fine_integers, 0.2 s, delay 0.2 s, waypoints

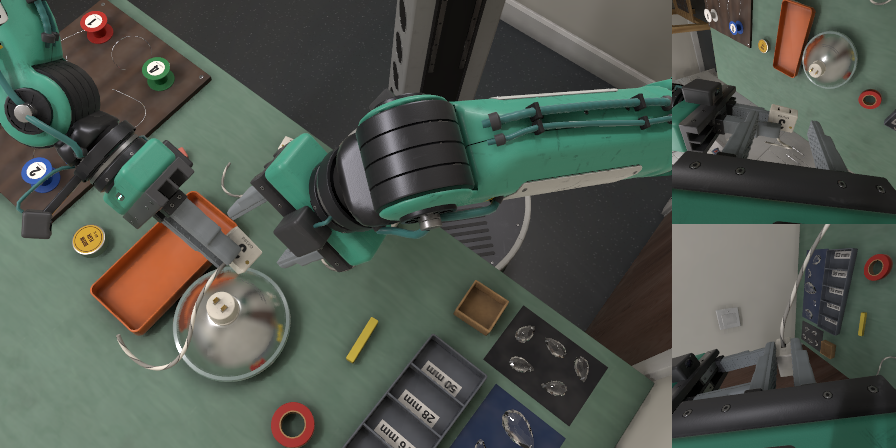R 476 -421 1211, 60 62 -50, -24 -46 -85, 17. L 473 -373 1237, -16 -58 -80, 61 57 -54, 58. Camera 710 -331 1776, -40 4 -92, 15 99 -2
47573,-42112,121148,-20429,6636,-5475,1672,47256,-37278,123670,10372,27332,-9785,5816

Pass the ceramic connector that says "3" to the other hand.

47136,-42911,122087,-20797,5163,-7002,38,47884,-36753,125716,8844,29180,-12682,9816
